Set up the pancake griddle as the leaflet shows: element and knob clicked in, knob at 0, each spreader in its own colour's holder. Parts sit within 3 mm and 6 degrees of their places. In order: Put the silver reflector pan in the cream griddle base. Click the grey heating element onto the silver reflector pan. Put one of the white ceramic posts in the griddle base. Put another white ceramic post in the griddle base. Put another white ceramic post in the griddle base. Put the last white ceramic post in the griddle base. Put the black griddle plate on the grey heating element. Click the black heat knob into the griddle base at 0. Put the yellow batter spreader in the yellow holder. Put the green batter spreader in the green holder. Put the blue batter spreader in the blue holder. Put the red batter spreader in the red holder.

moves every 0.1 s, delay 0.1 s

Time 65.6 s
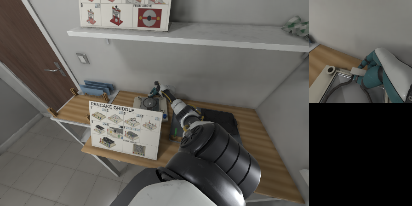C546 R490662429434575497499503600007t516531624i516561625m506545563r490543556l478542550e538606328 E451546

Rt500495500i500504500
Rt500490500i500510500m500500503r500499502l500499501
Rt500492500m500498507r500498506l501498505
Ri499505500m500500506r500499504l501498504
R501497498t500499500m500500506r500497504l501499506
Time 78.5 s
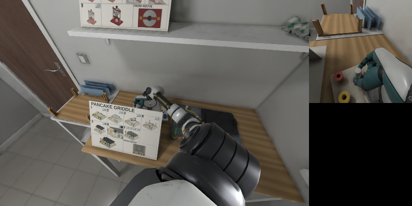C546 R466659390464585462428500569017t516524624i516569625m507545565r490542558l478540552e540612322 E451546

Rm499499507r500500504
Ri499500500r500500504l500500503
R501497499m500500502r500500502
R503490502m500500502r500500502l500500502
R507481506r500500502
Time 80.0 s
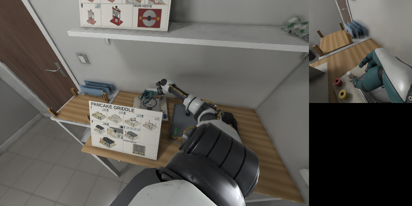C546 R479644396440567457441499581020t515522624i515572625m506544574r490540566l479539560e558599327 E451546

R500499499
hold
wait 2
B500500499
B498501492
B495503480
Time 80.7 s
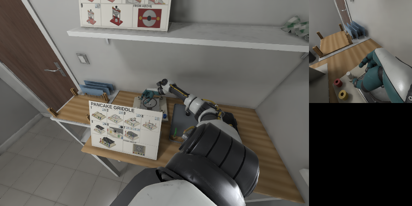C546 R479644396439566457441498581020t515522624i515572625m506544574r490540566l479539560e559598327 E451546

B491506466
R501496496500500500500 B488508452
B486510441
B484512433
B483513427
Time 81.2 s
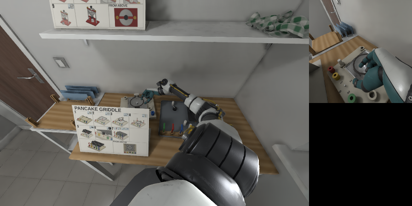C546 R479644395439566457441499581020t515522624i515572625m506544574r490540566l479539560e557598329 E451546

B482513426
R499499499 B483512427
B484511432
B485510438
B487509448
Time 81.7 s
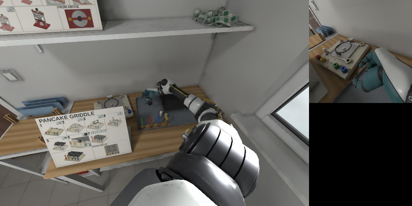C546 R479644396439566457441499581020t515522624i515572625m506544574r490540566l479539560e556598329 E451546

B491507462
B494504475
hold
hold
hold
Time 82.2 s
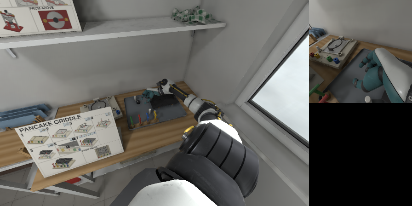C545 R479644396439566457442498581020t515522624i515572625m506544574r490540566l479539560e558598327 E451546

hold
hold
hold
hold
hold
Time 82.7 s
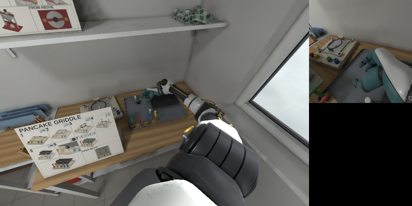C546 R479644396439566457441499581020t515522624i515572625m506544574r490540566l479539560e559598327 E451546

hold
R510500499
R522501498500501501500
R533503497500502501500
R540504496500503500500
R546506496500505500500
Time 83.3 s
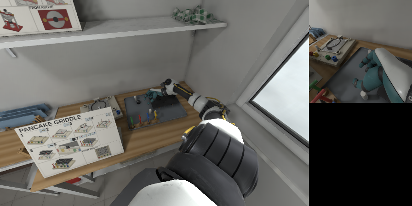C546 R487645396438566458443498582020t515522624i515572625m506544574r490540566l479539560e565594326 E451546

R550508495500506499500
R547511493500506499500
R539514491499506499500
R518517490499504499500
R500516489499502499500
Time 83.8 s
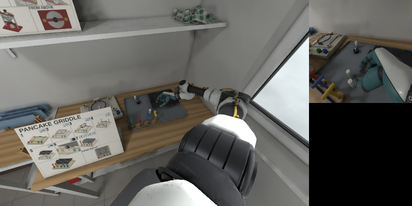C546 R509651394435567464451499587020t515522624i515572625m506544574r490540566l479539560e576579326 E451546

R493510491
R495503496
hold
hold
R500498499
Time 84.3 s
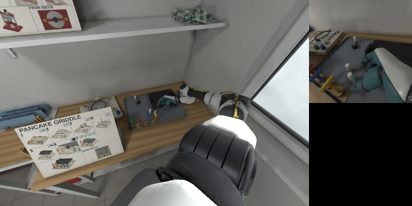C546 R509656391434567465453500588020t515522624i515572625m506544574r490540566l479539560e576582324 E451546

R496502497
R489509493
R482515490
R480516489
R482514491501500500500
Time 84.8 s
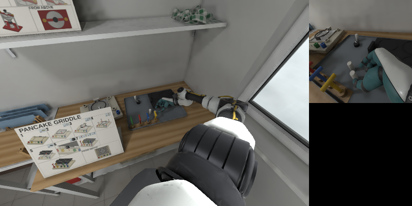C546 R505661389434567464452500588020t515522624i515572625m506544574r490540566l479539560e575587322 E451546

R487510493
R492506495
hold
hold
hold
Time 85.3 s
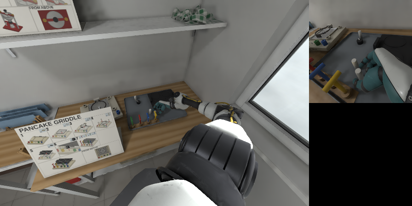C546 R500665386434567465452499588020t515522624i515572625m506544574r490540566l479539560e573594320 E451546

Rt500505500i500496500
hold
Ri500496500
Rt500504500i500495500
Rt500504500
Rt500504500i500495500
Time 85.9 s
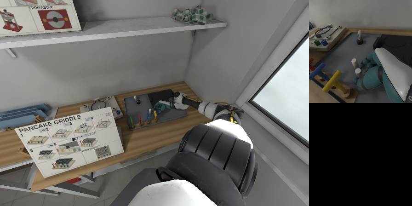C546 R500665386434567465452499588011t515528624i515566625m506544574r490540566l479539560e573593320 E451546

Rt500504500i500495500
Rt500504500i501495500
Rt500504500i501495500
Rt500503499i500496499m500500499
Rt501507497i501492497m500500497r500500498l500501498
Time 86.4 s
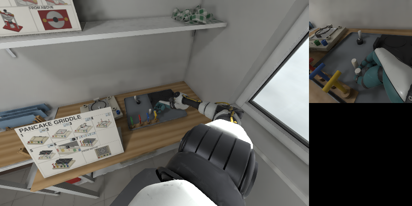C546 R500665386434567465452499588005t515532625i516561626m506544574r490540566l479539560e573593320 E451546

Rt501512496i502488496r500500497l500500497
Ri502489496m500500497r500500497l501500497
Rt501513496i502489496m500500497r500500497l501500497
R499495499m500500497r500500497
R499490499m500500497r500500497l500500498
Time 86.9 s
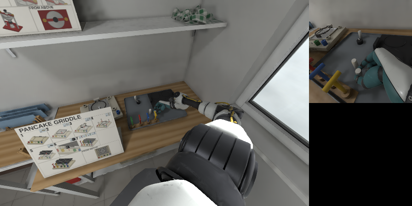C546 R500665386434567465452499588004t515533624i516560625m506544570r490540562l479539556e573593320 E451546

R500483500m500500497r500501497l500500498
R500477501500500499500
R498469504499498498500t502512497i501488496m500500497r500501497l500501498
R494463509499495498500
R482462513499494499500m500500497r500501498
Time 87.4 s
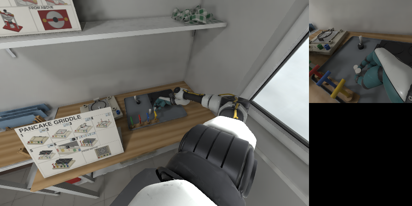C546 R500655388436568464451501587004t515533624i516560625m506544566r490541558l479540553e576584323 E451546

R465466513500494500500l500501499
R451474509501495502500
R441481507501496502500m500501499r500501499l500501499
R437487505501498502500
R435491504
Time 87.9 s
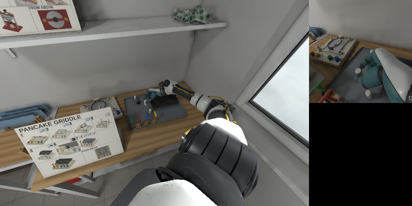C546 R479642393439567458443500582004t515533624i516560625m506545563r490542556l478541551e567592326 E451546

R434495502501501501500
R434496502500503500500
R435499501500504500500
R436500501501505499500
R438504500501505499500
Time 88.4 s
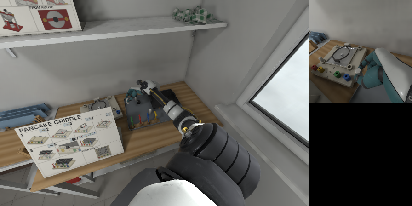C546 R447640395437566459446500584005t515533624i516560625m506545563r490542556l478542551e536611324 E451546

R442507500501505499500
R450512499501505500500
R461516499501504500500
R475520499501503500500
R489522499
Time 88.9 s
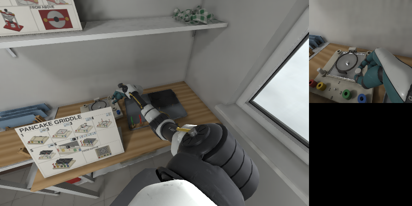C546 R421647395435566464452500587004t515533624i516560625m506545563r490542556l478542551e508612321 E451546

R499517499
R502508499
hold
hold
hold
R501499498500500499500
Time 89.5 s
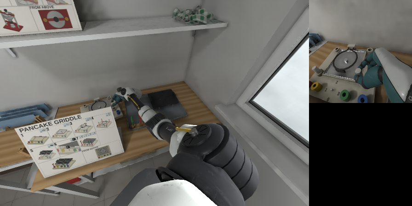C546 R420653395434567465453499588005t515533624i516560625m506545563r490542556l478542551e503611321 E451546

R501500498
R501500498500500499500
R501500498500500499500
R501501497
R501502498500500499500
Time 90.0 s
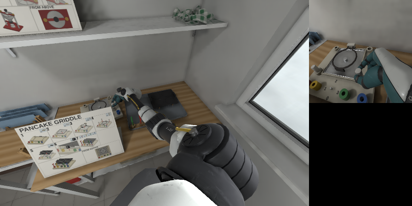C546 R420654395435568465452500588005t515533624i516560625m506545563r490542556l478542551e503611321 E451546

R500503498
R500503499
R500503498
R500503498
R500503498
